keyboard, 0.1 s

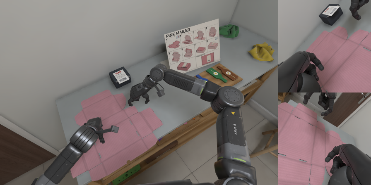R -56 685 463, -5 100 -1, -98 -5 -21, 46, tips 15 5 123, 15 87 122, 6 44 75, -10 40 66, -21 39 60. L -232 674 296, 0 100 0, 24 0 -97, 45, tips 15 -4 126, 15 -84 118, 6 -44 74, -10 -40 67, -22 -39 60. Base. Camera 1561, -6 78 62, 100 8 0

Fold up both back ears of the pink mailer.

R> a4 f7 w3 q1 x14 thumb 1 4 -5 L> a14 f5 w1 e4 x3 thumb 0 -3 -4
